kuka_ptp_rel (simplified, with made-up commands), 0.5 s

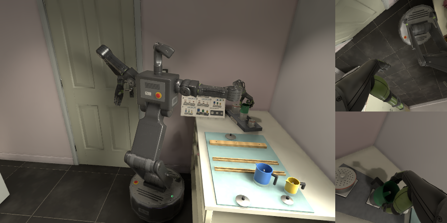R joints 21 90 -24 94 55 -73 73, 415 -620 146, 1 0 -100, 46 -89 0, 60, tips 16 10 124, 24 85 125, 6 84 125, -10 43 56, -22 42 51. L joints 16 133 -61 138 115 -70 31, 24 379 162, -88 -37 -30, -21 -25 94, 96, tips 15 12 123, 21 -106 124, 4 -106 125, -13 -107 122, -28 -104 102. Torso joints 458. Base. Camera -1232 -643 785, 83 37 -42, 42 -91 2

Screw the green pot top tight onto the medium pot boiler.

R: PTP_REL {A1 9.75, A2 -12.83, A3 1.46, A4 -4.62, A5 -13.01, A6 -21.36, A7 10.34}
R: GRIP(44.9)
R: SET_thumb({thumb_x -0.2, thumb_y -1.1, thumb_z 0.4})
R: SET_index({index_x 0.1, index_y 2.0, index_z 0.2})
R: SET_middle({middle_x 0.4, middle_y 1.1, middle_z -0.2})
L: PTP_REL {A1 0.03, A2 0.04, A3 -0.06, A4 0.05, A5 -0.03, A6 0.04, A7 -0.01}
